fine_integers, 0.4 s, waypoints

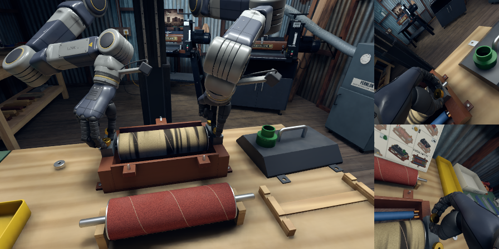R 481 -144 120, -1 0 -100, 84 -54 -1, 19, tips 15 30 124, 24 64 125, 6 65 125, -10 40 64, -21 39 58. L 482 155 121, 1 0 -100, 98 -18 1, 18, tips 14 -31 124, 25 -63 125, 6 -64 125, -10 -40 63, -21 -40 56. Base. Camera 931 -14 397, -86 16 -48, 18 98 0
48095,-14362,12048,-27478,-15108,107,1904,1523,3046,12417,2365,6448,12513,648,6452,12506,-1005,4031,6409,-2115,3897,5782,48232,15543,12062,24085,20019,76,1786,1440,-3075,12392,2455,-6327,12545,577,-6395,12510,-972,-4006,6253,-2082,-3956,5596,0,0,0

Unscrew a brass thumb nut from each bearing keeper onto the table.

48072,-14437,12312,-18898,-24986,8,343,1640,4664,11909,2274,5683,12305,603,5771,12295,-999,4028,5976,-2018,3947,5493,48176,15631,12247,13824,28061,37,299,1658,-4583,11888,2274,-5413,12277,587,-5603,12186,-970,-4007,5899,-2072,-3986,5276,-6,7,0
